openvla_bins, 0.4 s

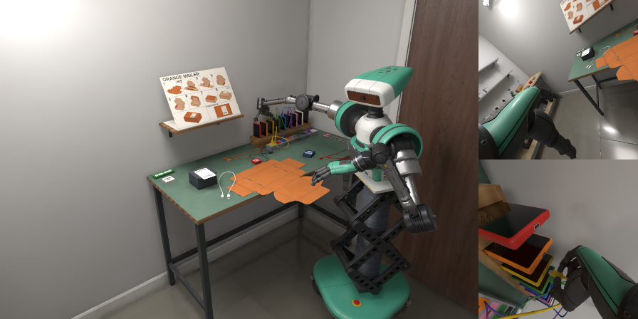R 223 -302 2377, 75 33 58, -53 -24 82, 2, tips 18 35 106, 18 59 107, 6 46 63, -10 43 56, -22 41 51. L 338 99 1269, -21 84 50, 91 36 -22, 96, tips 15 12 123, 21 -106 124, 4 -106 125, -13 -107 122, -28 -104 102. Base. Camera 1763, -4 -91 -42

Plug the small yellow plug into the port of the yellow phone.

129 126 128 128 128 128 0 128 128 128 128 128 128 128 128 128 128 128 128 128 128 128 128 128 128 128 128 128 255 128 128 128 128 128 128 128 128 128 128 128 128 128 128 128 128 128 128
